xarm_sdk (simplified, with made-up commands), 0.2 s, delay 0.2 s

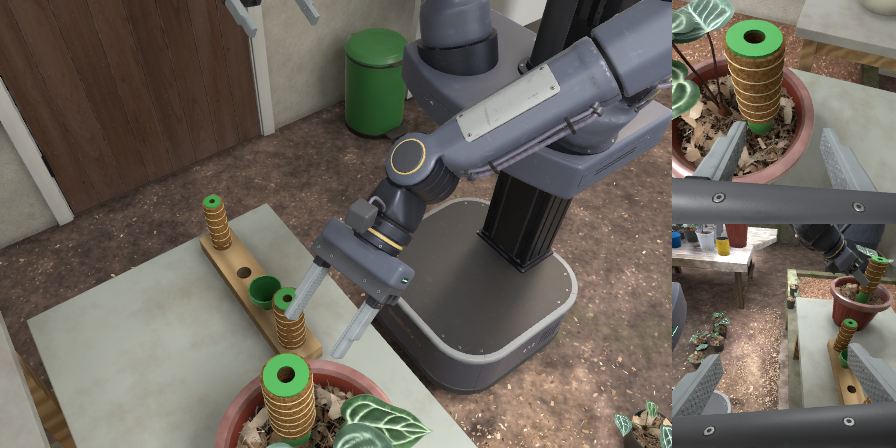R 438 -185 350, 2 92 -38, 98 5 17, 110. L 669 261 236, 78 16 -61, 20 -98 0, 65. Camera 845 557 814, -37 -54 -75, -82 57 0
right.set_servo_cartesian([438.2, -185.3, 349.7, 156.4, -65.4, 114.5])
right.set_gripper_position(850)
left.set_servo_cartesian([669.0, 260.6, 235.6, 179.8, -52.4, 11.8])
left.set_gripper_position(502)

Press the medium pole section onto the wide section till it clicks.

right.set_servo_cartesian([438.4, -185.0, 349.7, 156.4, -65.4, 114.6])
left.set_servo_cartesian([614.1, 185.1, 184.4, 180.2, -53.0, 2.5])
